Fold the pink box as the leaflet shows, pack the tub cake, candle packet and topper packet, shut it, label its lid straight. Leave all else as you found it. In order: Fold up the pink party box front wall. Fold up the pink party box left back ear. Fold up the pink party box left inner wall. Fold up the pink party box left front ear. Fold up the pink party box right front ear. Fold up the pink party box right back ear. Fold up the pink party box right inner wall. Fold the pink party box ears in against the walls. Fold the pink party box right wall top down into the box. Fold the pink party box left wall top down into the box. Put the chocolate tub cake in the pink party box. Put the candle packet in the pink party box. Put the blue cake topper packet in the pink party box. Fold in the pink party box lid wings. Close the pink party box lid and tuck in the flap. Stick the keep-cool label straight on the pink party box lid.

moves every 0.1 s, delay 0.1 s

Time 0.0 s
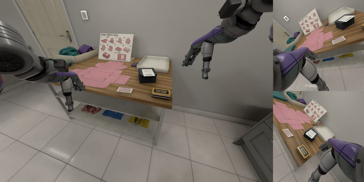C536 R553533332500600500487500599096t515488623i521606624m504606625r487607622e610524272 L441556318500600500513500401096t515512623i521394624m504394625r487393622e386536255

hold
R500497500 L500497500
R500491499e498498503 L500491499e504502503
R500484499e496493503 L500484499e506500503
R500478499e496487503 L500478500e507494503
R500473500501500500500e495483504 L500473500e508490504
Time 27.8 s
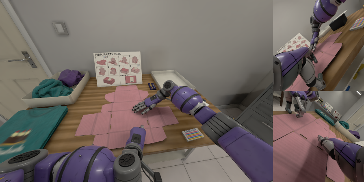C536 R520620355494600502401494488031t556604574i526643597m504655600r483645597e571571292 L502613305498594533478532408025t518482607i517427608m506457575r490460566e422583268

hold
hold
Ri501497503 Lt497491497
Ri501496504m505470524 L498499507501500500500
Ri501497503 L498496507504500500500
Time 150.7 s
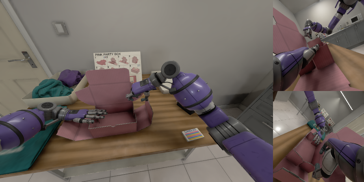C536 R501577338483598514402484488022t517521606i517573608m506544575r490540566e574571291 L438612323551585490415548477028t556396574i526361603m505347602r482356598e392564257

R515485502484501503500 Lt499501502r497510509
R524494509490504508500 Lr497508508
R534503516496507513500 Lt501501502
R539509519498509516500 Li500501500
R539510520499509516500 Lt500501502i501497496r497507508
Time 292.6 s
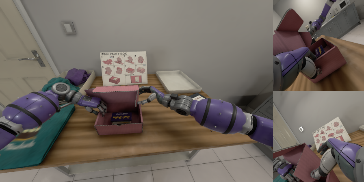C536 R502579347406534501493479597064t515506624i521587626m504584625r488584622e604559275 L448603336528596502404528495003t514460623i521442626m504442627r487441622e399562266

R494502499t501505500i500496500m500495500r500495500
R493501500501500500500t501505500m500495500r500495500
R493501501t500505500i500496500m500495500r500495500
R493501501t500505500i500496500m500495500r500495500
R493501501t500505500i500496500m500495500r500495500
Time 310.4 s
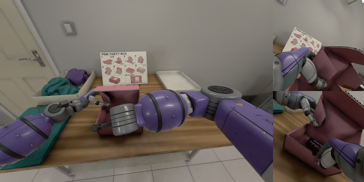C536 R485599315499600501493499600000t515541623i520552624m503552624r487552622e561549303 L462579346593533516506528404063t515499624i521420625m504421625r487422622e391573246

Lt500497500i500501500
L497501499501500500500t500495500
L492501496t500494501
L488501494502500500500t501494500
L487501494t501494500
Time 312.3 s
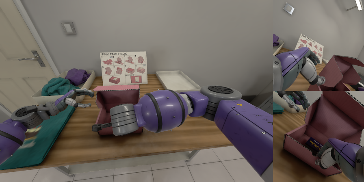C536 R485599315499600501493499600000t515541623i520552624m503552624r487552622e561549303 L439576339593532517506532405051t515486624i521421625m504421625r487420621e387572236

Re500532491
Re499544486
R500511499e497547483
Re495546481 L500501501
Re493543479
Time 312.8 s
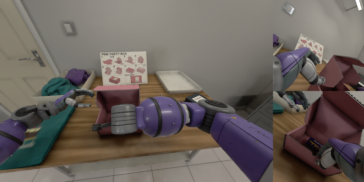C536 R485599315499600501493499600000t515541623i520552624m503552624r487552622e561563299 L439576339593532517506532405051t515486624i521421625m504421625r487420621e387572236

Re491542476
Re489539475
Re487538473 L500501501
R500510499e485536471
Re483534469
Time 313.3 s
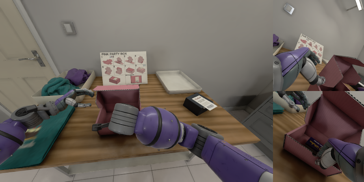C536 R485599315499600501493499600000t515541623i520552624m503552624r487552622e555583288 L439576339593532517506532405051t515486624i521421625m504421625r487420621e387572236

Re481530469
Re479528467
Rt506538477e477525466
R500509499t503520492i499489496m501495498r501497499e481519472 L498496500
R500506499t500499500i500501500m500500501r500501500e487511481 L495488499
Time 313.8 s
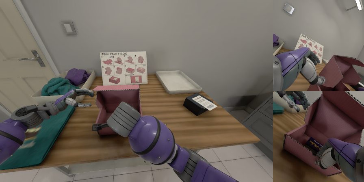C536 R485599315499600501493499600000t515541623i520552624m503552624r487552622e543597273 L439576339593532517506532405051t515486624i521421625m504421625r487420621e387572236

R500504499m500501500e487508484 L493483499
R500501500t500499500i501501500m500501500r500501500e482509480 L492482499
R500495500t500499500i500502500m500502499r500502500e474508477 L494481499497500503500
R501491499t500498499i500503499m500503499r500503500e469505476 L498479499493499508500
R502488499t500494500i500507500m500507500r500509499e470502480 L500480500490498511500
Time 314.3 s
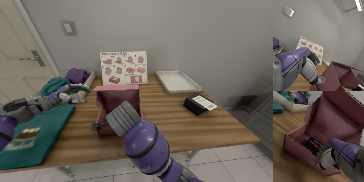C536 R485598315500600500494500600003t515537624i521555625m503555624r487555622e529602260 L436567338592536516505529404051t515486624i521421625m504421625r487420621e382561235

R502487499m501506501e472498485 L500480501489497513500
R501487500e475496488 L500481501489497514500
R501487500m501502501e476495489 L500480501489498514500
R502488497502500500500e483497491 L502480501489498514500
R502489494504500500500i500501500 L507481501490498514500
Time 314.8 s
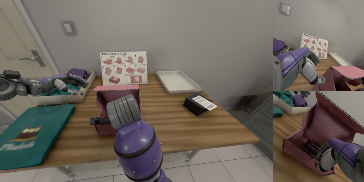C536 R486591314500600500494500600015t515532624i521561625m504561625r487563621e518600254 L436558339581558510504512401051t515486624i521421625m504421625r487420621e378547239

R502491490508500500500t500500501e509506495 L515482502492498515500
R503494485513501500500e523511493 L523482503493499517500
R503497482515500501500e532514493 L527482503494500518500
R503498481515500501500e535513496 L528482502495500517500
R503502484515500501500e538511497 L529485502496500517500
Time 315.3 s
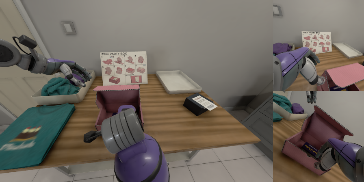C536 R487587309499598518494482598016t515532625i521562625m504562625r487563621e524604251 L444548339560580502505498400051t515486624i521421625m504421625r487420621e383537252

R502507489516500501500e541510493 L530490502496501517500
R503513493517500501500e542509486 L531494502496501516500
R503516496517500502500e542507482 L531497502497501516500
R502518497517500502500 L531499502498502516500
R502519498517500501500 L531499503498502515500
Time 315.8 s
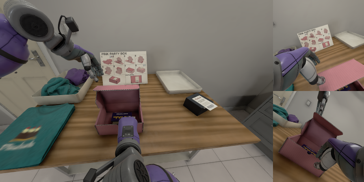C536 R489591304497586551496449586016t515532625i521562625m504562625r487563621e550610243 L461544340529595495506493400051t515486624i521421625m504421625r487420621e398525272

R502520500517500501500 L529501502498501514500
R501520502518500501500 L526504502498501513500
R501520504518499501500 L524506501498501511500
R501521504518499501500e521495500 L523507501498501510500
R500518506513500501500 L520509501499501507500
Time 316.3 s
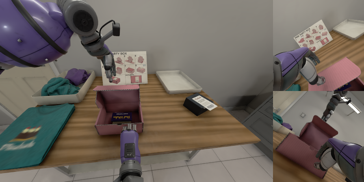C536 R489601306496564576496423564016t515532625i521562625m504562625r487563621e566608239 L474546341506599490506490401051t515486624i521421625m504421625r487420621e414519283

R500513510506500501500 L514510501
R499507508 L507509501500500501500
R500502504
L501501500
hold
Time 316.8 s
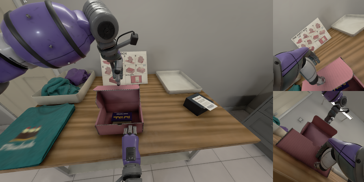C536 R489606309495557582497418557015t515532625i521562625m504562625r487563621e566608240 L479549341500599490506490401051t515486624i521421625m504421625r487420621e418519285

hold
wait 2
R500500499m500501500 L500499499
Le498496498
hold
hold
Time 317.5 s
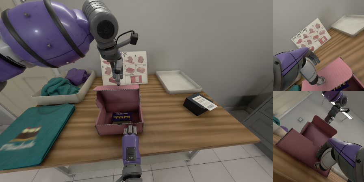C536 R489605309495557582497418557016t515532625i521562625m504563625r487563621e566608240 L479549341501599490506490401051t515486624i521421625m504421625r487420621e418519284

hold
L500509500498500500500
L501518499497499500500
L501522499
L500521500499500500500
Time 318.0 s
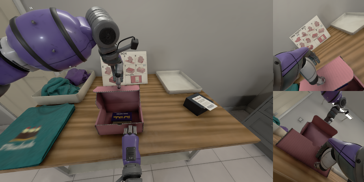C536 R489605309495557582497418557016t515532625i521562625m504563625r487563621e566608240 L480555341501599487507487401051t515486624i521421625m504421625r487420621e417521285

L500521500
L500521499
L500520498
L500518496t501496500
L499512497
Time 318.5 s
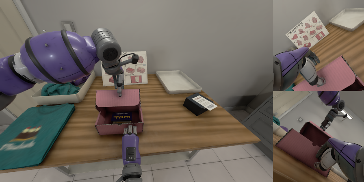C536 R489605309495557582497418557016t515532625i521562625m504563625r487563621e566608240 L480565339501599486506486401054t515489624i521421625m504421625r487420621e416527285

Lt501494501
Lt500493501
hold
Lt500492500
Lt500491499
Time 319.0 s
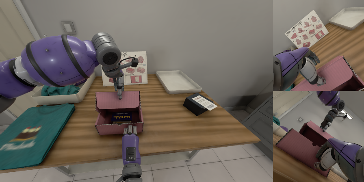C536 R489605309495557582497418557016t515532625i521562625m504563625r487563621e566608240 L480566339501599486506486401053t515489625i521421625m504421625r487420621e416528285

L500502501
L500507495t500492499
L501514487e494504497
L501519484501500500500t500494500e490507495
L501521483503500500500e491508495
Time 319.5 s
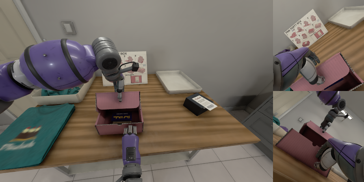C536 R489605309495557582497418557016t515532625i521562625m504563625r487563621e566608240 L480570334501599487506487401048t515484624i521421625m504420625r487420621e413529284

L500519484507499500500e489511494
L500517486511500501500t501495500e490511494
L500513491509500501500e493508496
L500507496t500495499m501503500
hold
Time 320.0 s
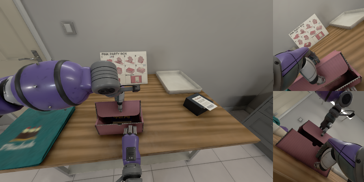C536 R489605309495557582497418557016t515532625i521562625m504563625r487563621e566608240 L481576329500600501507501400052t515486625i521420625m504419625r487420621e410533282

hold
L500509496506500500500m500504500
L500515491513500501500
L500518489516500501500t500493500m500504501
L500519490515500501500i500502501
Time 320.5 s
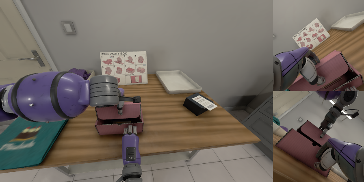C536 R489605309495557582497418557016t515532625i521562625m504563625r487563621e566608240 L481580327499599515506515401052t515487624i521420625m504419625r487420621e408535281

L501517492510500501500m500504501
L501514493i500501500m500504500
L500510495494499499500t500492499e501500500
L500507496486499499500
L500506496482500499500t501492499m500506500
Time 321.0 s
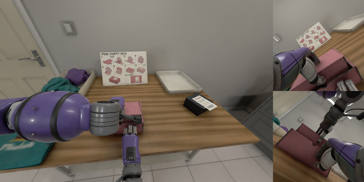C536 R489605309495557582497418557016t515532625i521562625m504563625r487563621e566608240 L481586323498598522507522403053t515486625i521420626m504418626r487420621e408541280

L500507496482500498500m500508499
L500509496483500498500t501493499m500505499r500502500
L501510496484500499500t500493500i500503500m500503499r500504500
R500500500 L500510498490500499500t500495499i500504499m500501499r500499500
L500510499t499505501i500499500m500501500r500498500
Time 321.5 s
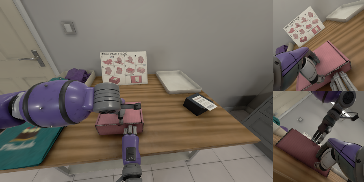C536 R489606309495557582497418557016t515532625i521562625m504562625r487563621e566608240 L481590320501600492507492401043t515479624i521422625m504420625r488422621e409540280

L500507499499500500500i500498500m500500501
Lm500499501
Lt500502500i500496501
hold
Li500495501
Re496504484 L499506500
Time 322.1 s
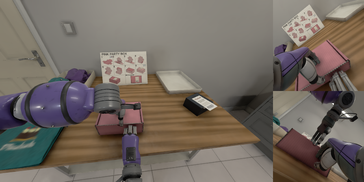C536 R489606309495557582497418557016t515532625i521562625m504563625r487563621e566608240 L481591320501600493507493400049t515485625i521423625m504421625r487420621e409541281

Re490507467 Li501495500
Re486506460 Li501494500e501498501
Re484503460 Li501493500
Re482501460
Re479499460 Li500493501m500499501
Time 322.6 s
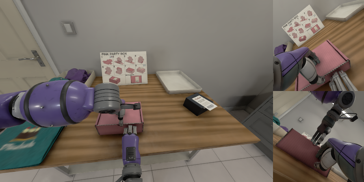C536 R489605309495558582497418557016t515532625i521562625m504563625r487563621e561610225 L481591320501600493507493400049t515485625i521422625m504421625r487420621e409540280

Re476497462
R501499499t500495500i500504500m500504500r500504500e479495466 L500505500i500493501
R505497496t500494500i500506500m500506500r500506500e490494475 L500503500
R510496494e502495483 L500502500
R515495494 L500500500i500493500
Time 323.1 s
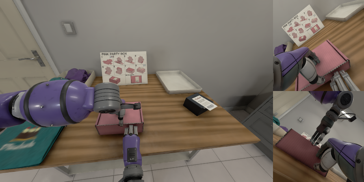C536 R491604307495558582497418557026t514526625i521568625m504568625r487569621e551608204 L481590320501600493507492401050t515485625i521421626m504420626r487420621e409540281

R524495495501499500500 L499499501
R538494498 L500498501
R549493500501498500500 L500497501i500499500m500501500
R553492501501498500500 L500496500i500504500
R553493502500498500500 L500496500i500505500
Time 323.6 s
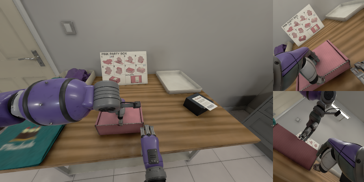C536 R510601306493556582495417556028t514526625i521568625m504569625r487569621e566604201 L481589320501600492507492401053t515485625i521415626m504420626r487420621e409539280

R554494503500498500500e555473499 L500497500i500505500
R554496504499497500500e556467501 L500497500
R554497504498497500500e552461500 L500497500
R553497505498497499500e546458498 L500498500
R553497505498497499500e538456496 L500498500
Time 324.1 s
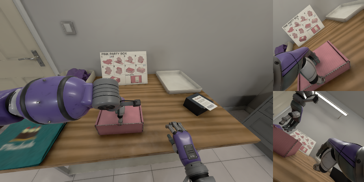C536 R539598307488558580492419558028t514526625i521568625m504569625r487569621e596587200 L481587320501600492507492401050t515485625i521421626m504421626r487420621e409538280

R553497505497497499500 L500498500
R553496505496497499500 L500497500
R555495505495496499500e513465486 L500498500
R554491505493495498500e506473485 L500498500
R552489506490495496500e489503481 L500498500
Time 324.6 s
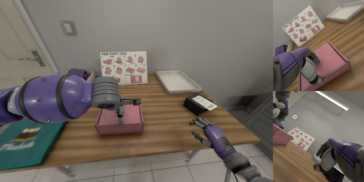C536 R567596310482565574485424563028t514526625i521568625m504569625r487569621e611565195 L481586320501600492507492401050t515485625i521421626m504421626r487420621e409538281

R548490505490496497500e479523484 L500498500
R545492503491496498500e488518496 L500498500
R544489504492494498500e505501509 L500498500
R548489508490494496500e517489520 L500498500
R547488518489494496500e526481532 L500498500
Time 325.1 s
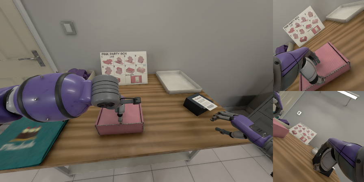C536 R593591312479578559474437573028t514526625i521568625m504569625r487569621e607568192 L481585320501600492507492401050t515485625i521421626m504421626r487420621e409537281

R543487529488494495500e530476545
R540487535488494495500e529471553 L500499500
R540487535489494495500e524468555
R527492524492496496500e514477539 L500499500
R511496510
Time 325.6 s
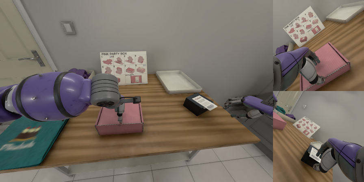C536 R616584327480590539460456580028t514526625i521568625m504569625r487569621e621555216 L481584320501600492507492401050t515485625i521421626m504421626r487420621e409536280

hold
hold
hold
hold
R499506503507500503500
R498512506514499507500
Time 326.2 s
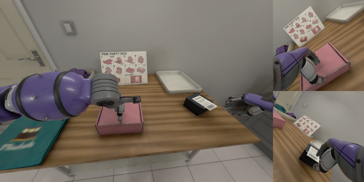C536 R617584328480590539459456580028t514526625i521568625m504569625r487569621e622555219 L481584320501600492507492401050t515485625i521421626m504421626r487420621e409536281

R498514507516499508500
R498514507516500508500
R497514507517500509500
R497514508517500509500
R496513509516500509500
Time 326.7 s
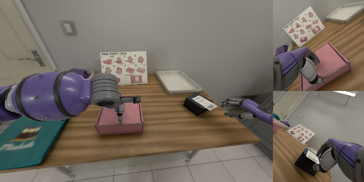C536 R615590332468572561467431564028t514526625i521568625m504569625r487569621e615571221 L481584320501600492507492401050t515485625i521421626m504421626r487420621e409536281

R495512511516500508500
R494510512515500508500
R493508513513500507500
R491505515509500504500
R492503515505500502500
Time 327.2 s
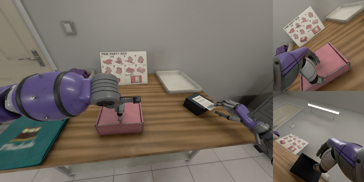C536 R612595339459547578479411541028t514526625i521568625m504569625r487569621e603588231 L481584320501600492507492401050t515485625i521421626m504421626r487420621e409536281

R495501510
hold
hold
hold
hold
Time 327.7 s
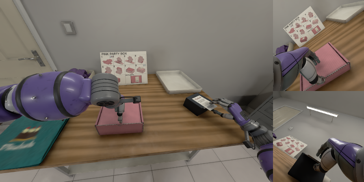C536 R610596343458542580480409537028t514526625i521568625m504569625r487569621e600590236 L481584320501600492507492401050t515485625i521421626m504421626r487420621e409536281

Rt501505500i500498500m500497500r500498500
Rt501507500i500496500m500495500r500495500
Rt500507500m500495500
Rt500506500i500496500m500495500r500495500
Rt500505500i500496500m500495500r500495500
Rt500505500i500496500m500495500r500495500
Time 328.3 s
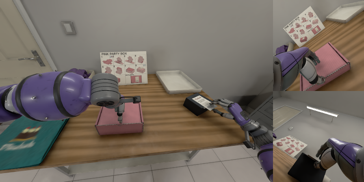C536 R610596343458542580480409537013t515534625i521563625m504562625r487563621e600590235 L481584320501600492507492401050t515485625i521421626m504421626r487420621e409536281

Rt500505500i500496500m500495500r500495500
Rt500505500i500496500m500495500r500495500
Rt500505500i500496500m500495500r500495500
Ri500496500m500495500r500495500
Rt500501499i500495500m500499499r500495500
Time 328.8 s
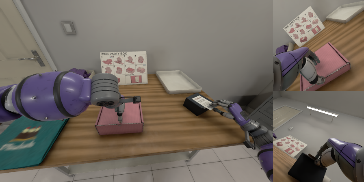C536 R610596343458542580480409537001t515540625i521558625m504555626r487556622e600590235 L481584320501600492507492401050t515485625i521421626m504421626r487420621e409536281

Ri500495500m500500499
Ri500495500r501499500
Rt502519493i500492497m501493498r501497499
Rt504535482i499484491m501489495r501495498
Rt506545472i498477486m501486493r501493497
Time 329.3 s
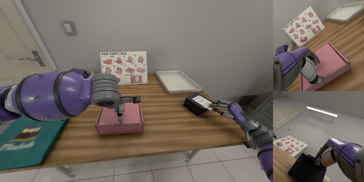C536 R610595343458542580480409537000t515540625i521553626m504554625r488552622e600590236 L481584320501600492507492401050t515485625i521421626m504421626r487420621e409536281

Rt506543473
Rt506541474
Rm501486492r501492496
hold
hold
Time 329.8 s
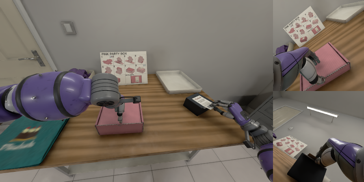C536 R610595343458542581480409537000t515543624i521553625m502553625r487552622e600590236 L481584320501600492507492401050t515485625i521421626m504421626r487420621e409536281

hold
Re505495496
Re513488493
Re518483492
Re518480493
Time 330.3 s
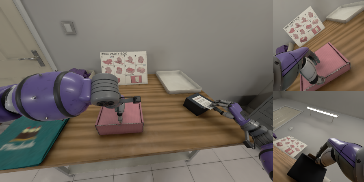C536 R610595343458542581479409536000t515543624i521553625m501553625r487552622e603587235 L481584320501600492507492401050t515485625i521421626m504421626r487420621e409536281

Re517479495
Re516479497
Re515479499
Rm504485491e514478501
Re514477502
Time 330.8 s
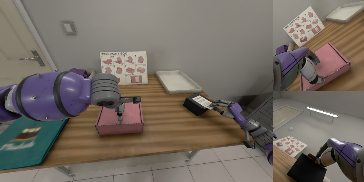C536 R610595343458542581479409536000t515543624i521553625m501553625r487552622e612577233 L481584320501600492507492401050t515485625i521421626m504421626r487420621e409536281

Re513477504
Re511477506
Re510477507
Re509478509
R501501498499500501500e507482508 Lt500496500i500505500m500505500r500504500
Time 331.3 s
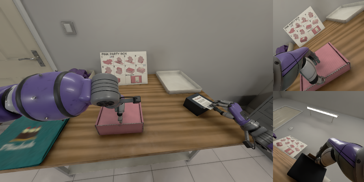C536 R610595343458542581480409536000t515543624i521553625m504553625r487552622e618565236 L481584320501600492507492401050t515485625i521421626m504421626r487420621e409536281

R502500496501501502500e503491503 L500497500t500490500i500510500m500511500r500510500
R503496494503501503500 L500496500500501500500t500488500i500513500m500513500r500512500
R505493491503500503500 L497495501500503500500t500488500i500512500m500512500r500512500
R505489490503500502500 L493495502500507500500t500496500i500506500r500505500
R506484489504500502500t505539475i498475486m501486492r501498499 L488495504500513500500t500496499i500504499m500503499r500504500
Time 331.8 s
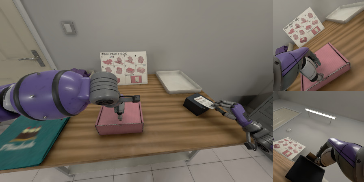C536 R611593341457537582483407533000t516544624i521554625m504553625r488548620e620560237 L481583320500600491505491400024t515473625i521434626m504434626r487433621e408536280

R506480488505500503500 L485495505499518500500t500496499i500504499m500502499
R506479487505500503500t505537476r500500501 L483494505499519500500t500499500i500501500m500500499r500501500
R506479487505500503500 L484494506500518500500t500499500m500501500r500501500
R503480488505500503500 L484494506500517500500m500499500
R490484490504501502500t505537477r500498499 L485496505500516500500
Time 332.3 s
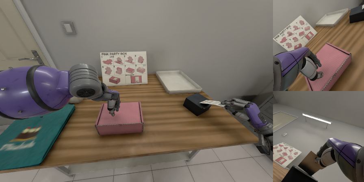C536 R614582334456527586488404524000t516545623i521554625m506553625r488546619e623550232 L472580323497600491471491405016t515469624i521438625m504438625r487437621e397535271

R468490493503503502500 L488497504500514500500
R452495495501504501500 L490499503500511500500
R446496496501504501500 L491499503500510500500
R445497496501505501500e494518482 L491499503500510500500
R445497497500505501500e492523486 L491499503499510500500e495497494
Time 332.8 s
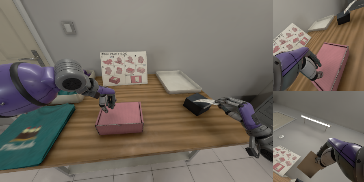C536 R594577331461523589492403521000t516545623i521554625m506553625r488544619e622556221 L466578325495600492450491414016t515469624i521438625m504437625r487437621e393535267

R445498496500504500500e488530488 L491499503499510500500
R445498496500504501500e483537490 L491499503500510500500
R444498497500505501500 L491499503500510500500
R444497497500505501500 L491499503500510500500
R443497497500504501500 L491499503500510500500
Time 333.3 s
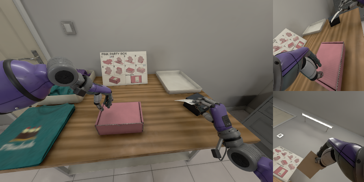C536 R565576330470523593495403522000t516545623i521554625m506553625r488544619e610578214 L461578327493599493434490425016t515469624i521438625m504437625r487437621e391535265

R442497497500504501500 L491499503500510500500
R443498497500504500500e435553496 L491500502500510500500
R443497497501503500500e425546496 L491500502500510500500
R443496497501503501500e420536496 L491499503500510500500
R442495497500504501500e432523501 L491499503500510500500
